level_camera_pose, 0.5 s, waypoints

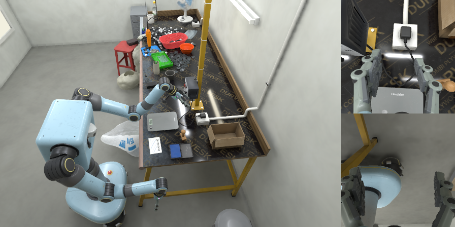R -123 1353 494, -24 97 -2, 10 0 -100, 104. L 97 943 990, 64 77 9, 12 1 -99, 55. Camera 1871, -1 73 69, 100 1 0
R469838374476597498510500400104 L524736498564577509512501401055

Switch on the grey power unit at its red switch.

R469838374476597497510500400104 L509735519566575507510500401055
